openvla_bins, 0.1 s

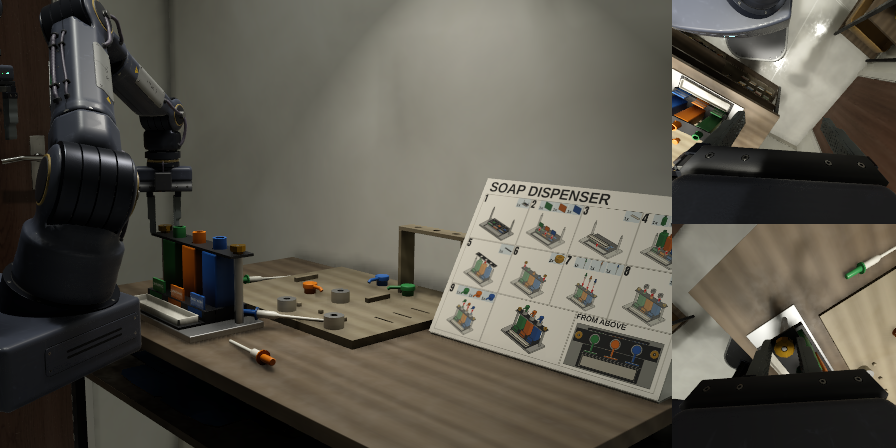R -343 5 1576, -1 99 16, 98 -3 19, 35. L -642 -168 1437, -1 99 16, -93 -6 37, 110. Base. Camera 1192, 0 -99 -16

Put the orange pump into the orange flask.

128 125 128 128 128 128 82 128 128 128 128 128 128 255 128 128 128
